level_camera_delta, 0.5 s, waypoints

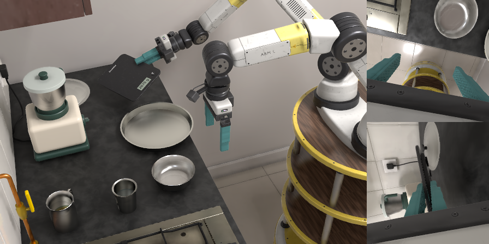R -211 1037 1641, -89 31 -32, 23 94 26, 14. L 66 942 1087, 0 100 0, -30 0 95, 110. Camera 1160, -2 63 77, 100 3 0

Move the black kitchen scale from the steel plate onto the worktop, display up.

R477532561500531501487 L500500500500500500500
